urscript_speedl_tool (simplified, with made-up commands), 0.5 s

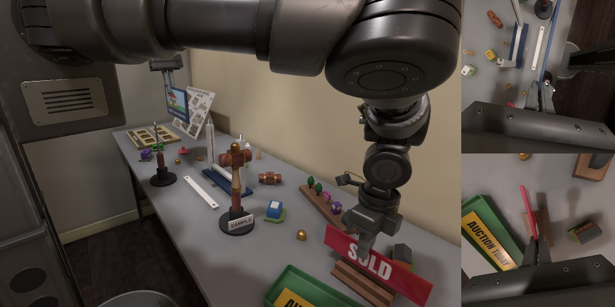R 277 403 396, 0 100 0, 81 0 59, 4. L -219 123 899, 14 97 -22, -84 0 -54, 4. Camera 489, -1 39 92, 100 3 0

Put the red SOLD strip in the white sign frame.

right: speedl(in_tool([0.094, 0.003, -0.184, 0.00, 0.01, 0.02]), a=5)
right: rq_move(255)
left: speedl(in_tool([0.000, 0.000, 0.000, 0.00, 0.00, 0.00]), a=5)
left: rq_move(255)
